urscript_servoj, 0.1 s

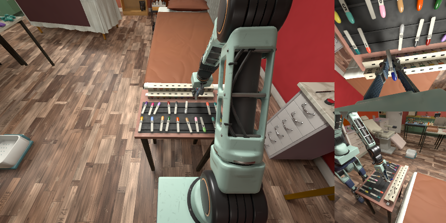R joints 0 37 -6 106 13 21 -22, 598 -39 106, 30 -1 -95, -10 99 -4, 13. Torso joints 437. Base. Camera -6 136 713, 61 0 -80, 0 -100 0
servoj([-0.0043, 0.6420, -0.1060, 1.8420, 0.2293, 0.3588, -0.3831])
rq_move(232)
set_torso([0.437])
set_base([0.000, 0.000, 0.0000])

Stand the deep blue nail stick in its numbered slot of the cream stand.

servoj([0.0640, 0.5916, -0.0007, 1.9448, 0.2797, 0.1363, -0.4300])
rq_move(240)
set_base([0.000, 0.000, 0.0002])
